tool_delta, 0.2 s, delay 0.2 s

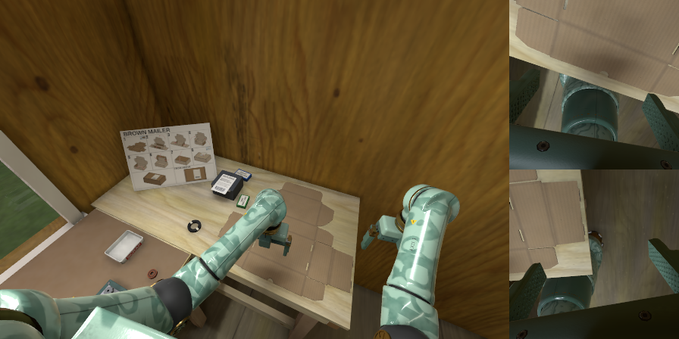R 378 561 272, 0 100 0, 96 0 -28, 110. L 39 621 314, 0 100 0, 96 0 -28, 110. Base. Head 16 42. Camera 784, 0 68 74, 100 0 0

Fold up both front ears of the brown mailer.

R500501500 L500501500 B516541454
